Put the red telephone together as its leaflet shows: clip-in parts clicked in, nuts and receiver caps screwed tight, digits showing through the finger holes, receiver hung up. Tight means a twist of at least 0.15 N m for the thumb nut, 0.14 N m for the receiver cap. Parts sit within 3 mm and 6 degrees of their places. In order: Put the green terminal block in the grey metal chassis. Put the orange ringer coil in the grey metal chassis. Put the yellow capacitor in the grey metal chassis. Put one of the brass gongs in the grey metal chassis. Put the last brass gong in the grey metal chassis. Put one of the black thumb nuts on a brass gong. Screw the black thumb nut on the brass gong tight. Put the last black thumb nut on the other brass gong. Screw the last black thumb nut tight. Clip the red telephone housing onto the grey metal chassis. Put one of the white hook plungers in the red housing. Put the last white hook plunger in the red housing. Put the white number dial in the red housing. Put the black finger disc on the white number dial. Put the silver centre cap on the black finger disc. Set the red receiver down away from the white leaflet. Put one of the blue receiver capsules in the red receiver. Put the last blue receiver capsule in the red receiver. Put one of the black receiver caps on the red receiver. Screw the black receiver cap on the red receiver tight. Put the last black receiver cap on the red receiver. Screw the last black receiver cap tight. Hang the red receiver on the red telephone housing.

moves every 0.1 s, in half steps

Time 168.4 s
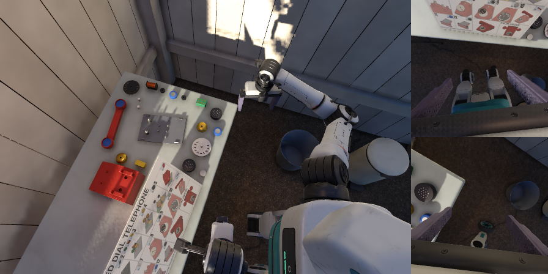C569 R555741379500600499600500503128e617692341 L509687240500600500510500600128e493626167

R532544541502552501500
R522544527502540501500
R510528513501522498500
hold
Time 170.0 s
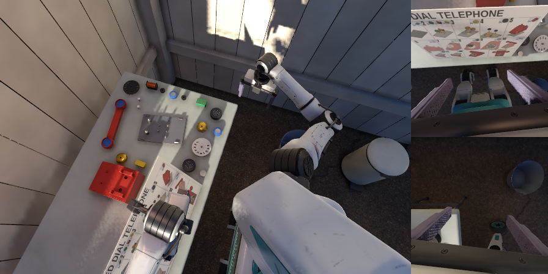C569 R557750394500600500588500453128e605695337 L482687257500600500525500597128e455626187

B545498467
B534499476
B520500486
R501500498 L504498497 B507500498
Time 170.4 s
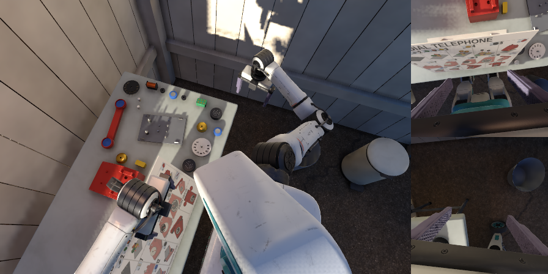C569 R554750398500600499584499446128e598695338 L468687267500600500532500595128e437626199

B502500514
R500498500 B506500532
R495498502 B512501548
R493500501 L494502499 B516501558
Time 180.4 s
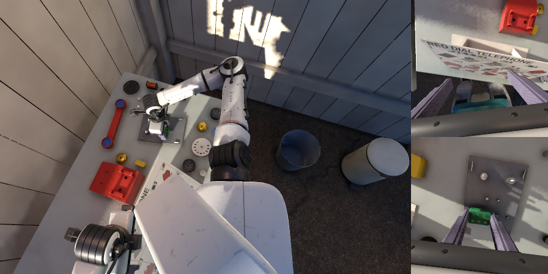C569 R454756357501600500512500599047e524668373 L452687247500600500503500600128e441626173

hold
hold
R500500500501502501500
R501502501
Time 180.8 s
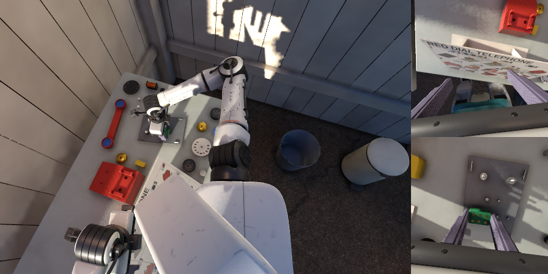C569 R454757357500600500513500599047e524668373 L452687247500600500503500600128e441626173

R501506501
R501510501501500499500e489484503
R500512500
R500510500
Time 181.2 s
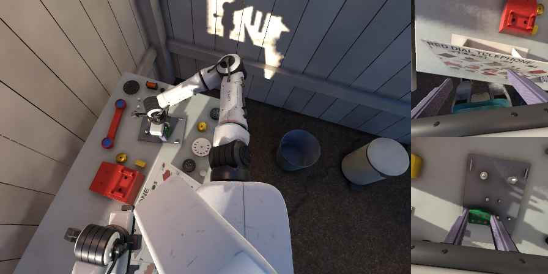C569 R455759357501600501513499599047e523665374 L452687247500600500503500600128e441626173

R500506500
hold
hold
R500512500
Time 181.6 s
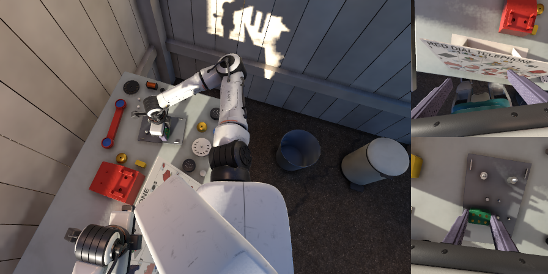C569 R455759357501600501513499599047e522665374 L452687247500600500503500600128e441626173

R500518500
R501524501
R501528501
R501530501
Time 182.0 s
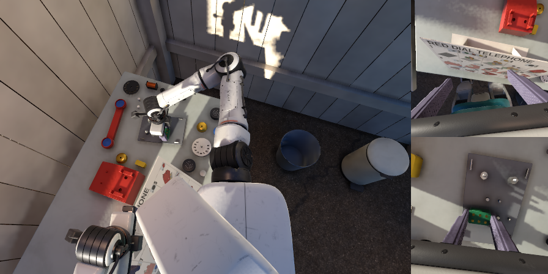C569 R455759357501600501512499599047e521664374 L453687247500600500503500600128e441626173

hold
R501530501
R501528501
R501520501
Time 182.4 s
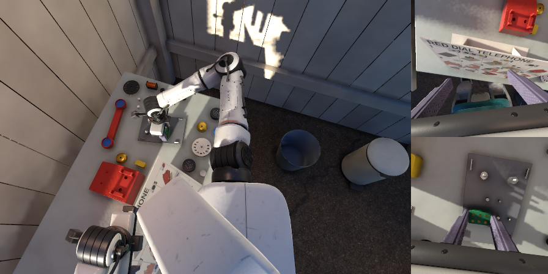C569 R455759357501600500512500599047e521664374 L453687247500600500503500600128e441626173

R501512501
R499506501
R499504501
R499502501
hold
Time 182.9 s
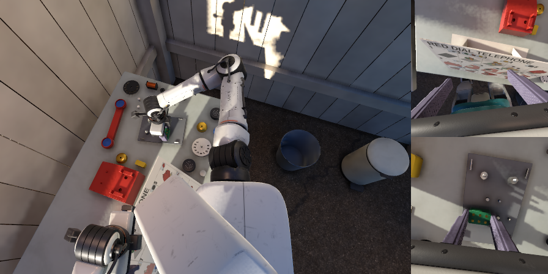C569 R455759357501600500512500599047e522666374 L452687247500600500503500600128e441626173

hold
R499502501501500501515
hold
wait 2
R500504500
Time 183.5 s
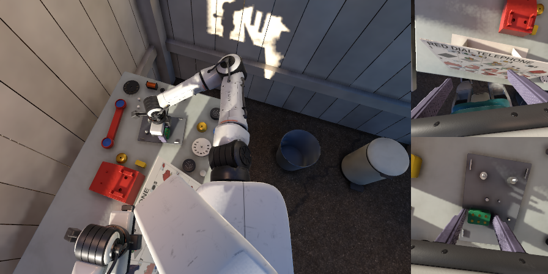C569 R455759357500600501512499599062e523666374 L452687247500600500503500600128e441626173

hold
hold
hold
Re504510498
Re514532494
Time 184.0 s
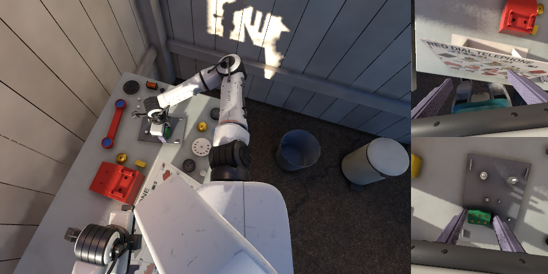C569 R455759357500600501512499599062e523666374 L452687247500600500503500600128e441626173

Re518548489
Re519556485
Re519566479
Re516566477
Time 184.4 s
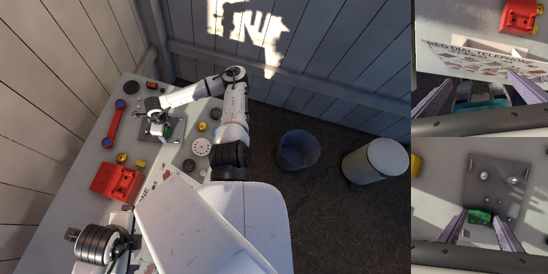C569 R455759357500600501512499599062e527679370 L452687247500600500503500600128e441626173

Re511566473
Re507550477
hold
hold
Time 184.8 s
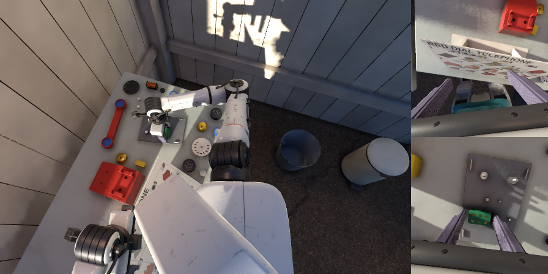C569 R455759357500600501512499599062e529688366 L452687247500600500503500600128e441626173

R500496500
R500474503500504500500
R498448511501512499500
R488442540504528498500
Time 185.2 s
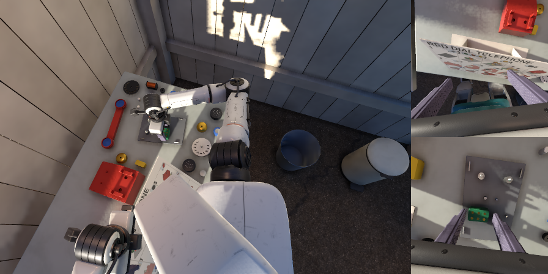C569 R455754358500600501517498599062e529686367 L452687247500600500503500600128e441626173

R478450569508546500500e478486510
R474464582510556501500e471488509
R474472585511560502500e469484510
R476480580511562502500e468484509
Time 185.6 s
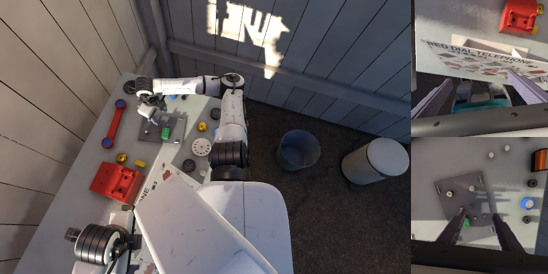C569 R449745374502600508553492584062e523683369 L452687247500600500503500600128e441626173

R477484579513560504500e468486506
R477486576513560504500e469488504
R477488576513560506500e466496502
R475488575515560508500
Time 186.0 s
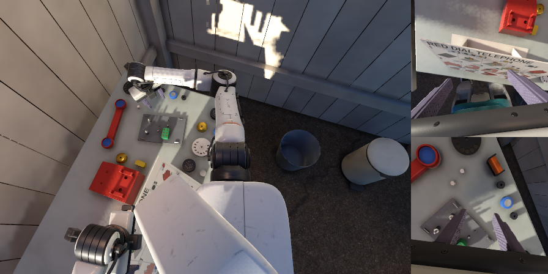C569 R444741392505599515586488550062e515681370 L452687247500600500503500600128e441626173

R475490575515558508500
R474492579515558511500
R474494582515558513500
R473500589515556513500e438516485
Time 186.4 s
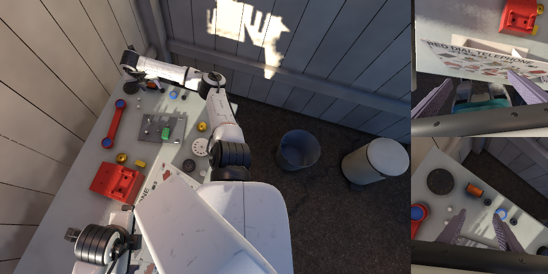C569 R439740409506597523600492506062e505682369 L452687247500600500503500600128e441626173

R470512589515552511500
R478532563512538508500
R488542535507522507500
R495532514506510505500
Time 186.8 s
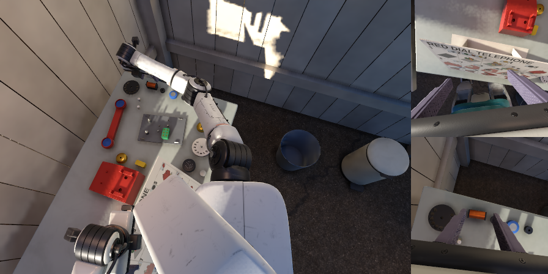C569 R435745423508596527597499476062e493684365 L452687247500600500503500600128e441626173

R499512504504502501500
hold
hold
R497524500
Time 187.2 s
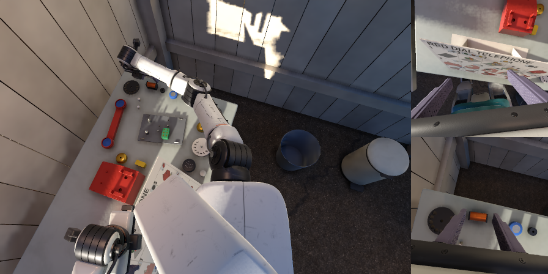C569 R435747423508595529597500475062e493685365 L452687247500600500503500600128e441626173

R497544500499498501500
R497542500
R500530500
R500522500
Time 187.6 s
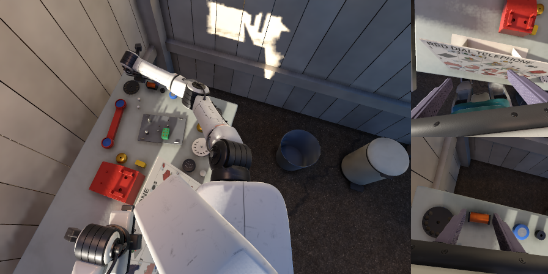C569 R434755423507596528597500475062e492687363 L452687247500600500503500600128e441626173

R500520500
R500518500
R500514500
R499508499
